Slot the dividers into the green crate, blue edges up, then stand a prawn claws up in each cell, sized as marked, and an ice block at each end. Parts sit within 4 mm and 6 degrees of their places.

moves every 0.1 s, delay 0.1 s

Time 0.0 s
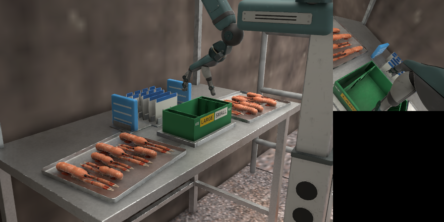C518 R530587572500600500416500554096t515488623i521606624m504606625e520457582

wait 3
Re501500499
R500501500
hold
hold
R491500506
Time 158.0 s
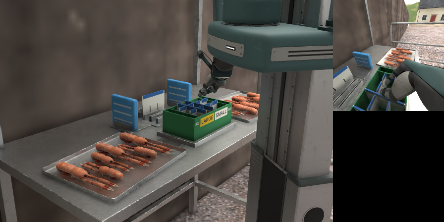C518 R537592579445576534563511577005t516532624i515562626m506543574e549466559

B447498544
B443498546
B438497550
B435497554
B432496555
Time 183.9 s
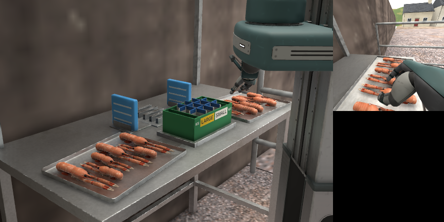C518 R576606638454575548577506564025t515519624i515575625m506543574e576483564

R477507539507496501500
R478506535506497501500
R482504527505497501500
R487502518504498500500
R493500509
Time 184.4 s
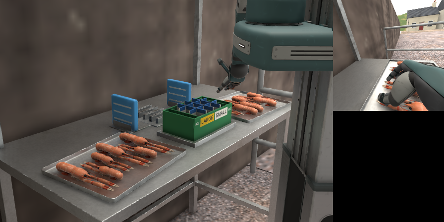C518 R565608654450569552573500568025t515519624i515575625m506543574e570496565

hold
R500500500
hold
R500502500
R499510499500500500500
R499519499
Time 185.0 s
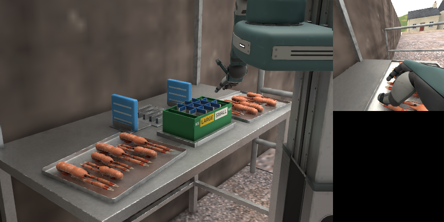C518 R565609655450569553573500569025t515519624i515575625m506543574e569498565

R500526499
R500527499499500499500
R500523498
R500517499
R501514499
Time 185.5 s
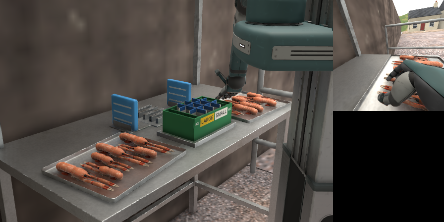C518 R564622654450570552572500569025t515519624i515575625m506543574e569511563

R501512500500500500500
R501507500
hold
R500501499
Rt500506500i500495500
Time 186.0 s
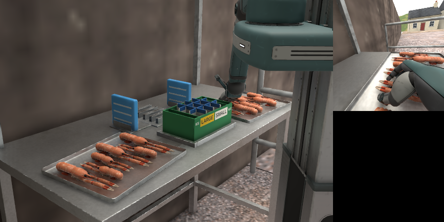C518 R564626655450570552572500569025t516519624i515575625m506543574e569515562

hold
hold
Rt499504500i499495500
Rt499504500
Rt499499500i500497500
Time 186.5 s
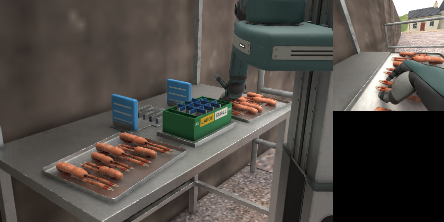C518 R564626655450570552572500569016t516525625i515570626m506543574e569515562

Rt500503499i501495499
Rt500508498i501491498m500500497
Rt500512497i501488497
Rm500500497
Rt500512497i501489497m500500497
Rm500500497
Rm500500497
hold
Rm500500497
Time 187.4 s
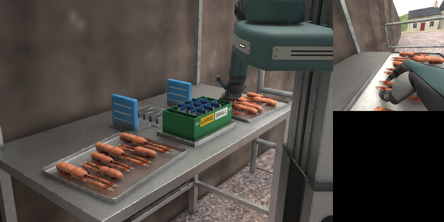C518 R564626654450570552572500569014t516527624i516567625m506543568e569515562

R500498500
R500495500m500500497
R501488501t501509498i501491498
R501479501500500499500t500505499i500495499m500501498
R501470499499499498500t500504499i500496499m500501500
